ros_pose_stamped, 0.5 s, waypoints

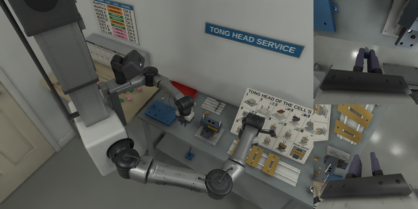R 604 -373 205, 0 0 -100, -41 -91 0, 26. L 453 -50 126, -1 0 -100, 44 -90 -1, 13. Base. Camera -13 -735 1215, 27 62 -74, 87 -48 -8
right_pose: {position: {x: 0.6041, y: -0.3734, z: 0.2048}, orientation: {x: 0.978, y: -0.210, z: 0.000, w: 0.001}}
right_gripper: {position: 0.0258}
left_pose: {position: {x: 0.4527, y: -0.0500, z: 0.1259}, orientation: {x: -0.974, y: -0.226, z: 0.002, w: 0.002}}
left_gripper: {position: 0.0130}
base: {forward: 0.0000, left: 0.0000, turn_left: 0.000}

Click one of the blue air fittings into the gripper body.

right_pose: {position: {x: 0.6040, y: -0.3737, z: 0.2050}, orientation: {x: 0.978, y: -0.210, z: 0.000, w: 0.000}}
left_pose: {position: {x: 0.5155, y: -0.1544, z: 0.1210}, orientation: {x: -0.974, y: -0.225, z: -0.001, w: -0.001}}
left_gripper: {position: 0.0000}
base: {forward: -0.0001, left: 0.0000, turn_left: 0.000}
